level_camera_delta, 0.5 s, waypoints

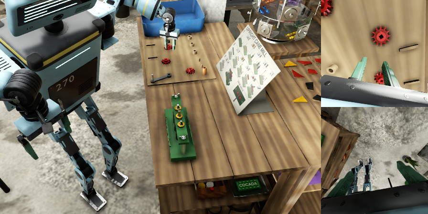R -346 622 490, 0 100 0, -61 0 -79, 110. L 23 930 1451, 1 100 0, -93 1 37, 40. Base. Camera 1012, -3 71 71, 100 4 0

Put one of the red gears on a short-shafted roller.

R500500500 L487525604501477500500 B500500500
